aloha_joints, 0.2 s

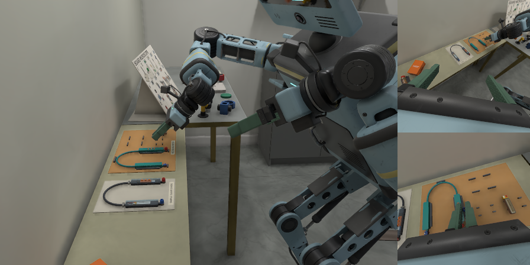R joints 140 41 -117 120 44 -76 -76, 593 -211 52, 69 -16 -71, -23 -97 0, 9. L joints 80 61 0 128 -81 85 -5, 463 265 269, 50 -64 -59, -83 -55 -10, 110. Torso joints 252. Base. Camera 704 786 504, -23 -88 -41, -97 25 -1
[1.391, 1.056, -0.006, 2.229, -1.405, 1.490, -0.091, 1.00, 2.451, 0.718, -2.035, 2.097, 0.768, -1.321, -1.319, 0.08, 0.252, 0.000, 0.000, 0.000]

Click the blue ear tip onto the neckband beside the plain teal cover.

[1.391, 1.056, -0.004, 2.229, -1.404, 1.489, -0.092, 1.00, 2.426, 0.585, -1.998, 2.063, 0.795, -1.377, -1.261, 0.00, 0.251, 0.000, 0.000, 0.000]
